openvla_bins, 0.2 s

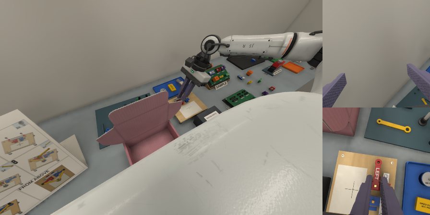R 105 -52 563, -30 68 67, -49 -71 51, 18. L -425 -57 37, 11 -61 78, 98 20 2, 128. Base. Head -30 54. Camera 510, 0 -58 -81

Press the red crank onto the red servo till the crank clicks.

129 128 128 128 128 128 0 128 128 128 128 128 128 255 128 128 128 128 128
